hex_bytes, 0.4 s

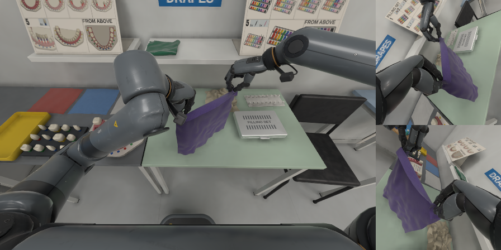R 175 328 433, -9 99 14, -90 -14 41, 0, tips 17 40 122, 24 56 124, 6 55 123, -14 43 56. L -19 322 304, -8 99 14, -61 6 -79, 0, tips 17 -43 121, 24 -57 124, 6 -53 122, -14 -42 56. Base. Head 0 52. Camera 1421, 0 79 61, 100 0 0

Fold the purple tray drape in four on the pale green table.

7CD8478FA7F37E67FDFFF8008008008008008008008008008008008007AD7DE8F0800800800FFF800800800800800800800800800800800800800800800800800
